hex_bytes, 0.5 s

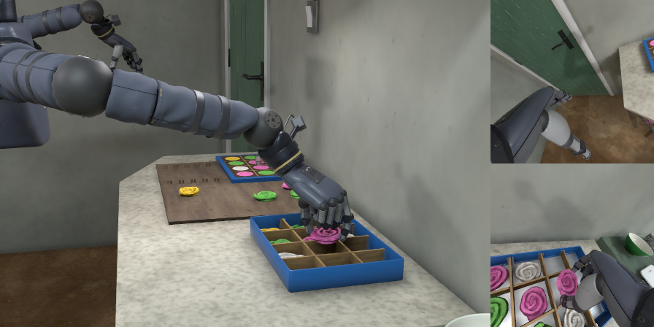R 146 374 992, 10 98 16, 85 0 -52, 32, tips 15 14 124, 15 77 125, 6 45 63, -10 42 56, -22 42 51. L -390 171 1908, 0 100 0, -68 0 -73, 96, tips 15 12 123, 21 -106 124, 4 -106 125, -13 -107 122, -28 -104 102. Base. Camera 436, 0 24 97, 100 0 0

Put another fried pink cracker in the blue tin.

7D38008B27F380780DD1A7F478D8107F386D817800800800800800800800800800800800800800800800000800800800800800800800800800800800800800800800800800800
